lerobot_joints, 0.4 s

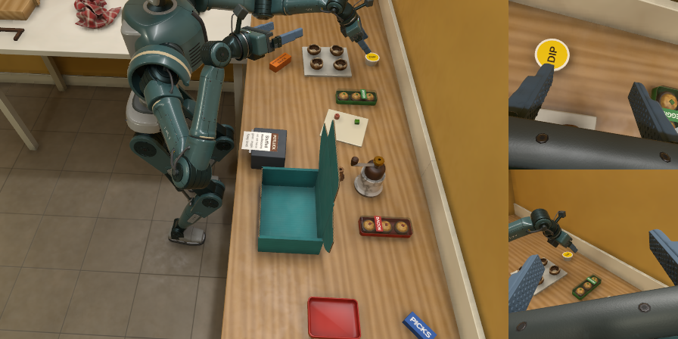R joints 58 64 -6 136 -100 61 10, 398 -186 437, 78 62 -7, 60 -72 35, 110. L joints 71 17 -45 61 -146 76 28, 730 180 141, 65 -1 -76, 0 -100 1, 79. Torso joints 389. Base. Camera 353 -1089 1054, -2 59 -81, 100 4 1
{"right_j1.pos": 58.0, "right_j2.pos": 64.5, "right_j3.pos": -5.7, "right_j4.pos": 136.4, "right_j5.pos": -99.7, "right_j6.pos": 60.7, "right_j7.pos": 9.8, "right_grip.pos": 100, "left_j1.pos": 71.1, "left_j2.pos": 16.7, "left_j3.pos": -45.2, "left_j4.pos": 60.6, "left_j5.pos": -146.0, "left_j6.pos": 75.7, "left_j7.pos": 27.8, "left_grip.pos": 72, "t1.pos": 388.8, "forward.pos": 0.0, "left.pos": 0.0, "turn_left.pos": 0.0}

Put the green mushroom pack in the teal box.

{"right_j1.pos": 57.7, "right_j2.pos": 64.6, "right_j3.pos": -5.3, "right_j4.pos": 136.5, "right_j5.pos": -99.5, "right_j6.pos": 60.5, "right_j7.pos": 9.7, "right_grip.pos": 100, "left_j1.pos": 71.1, "left_j2.pos": 16.7, "left_j3.pos": -45.2, "left_j4.pos": 60.7, "left_j5.pos": -146.1, "left_j6.pos": 75.8, "left_j7.pos": 27.9, "left_grip.pos": 72, "t1.pos": 388.8, "forward.pos": 33.5, "left.pos": 43.0, "turn_left.pos": 0.0}
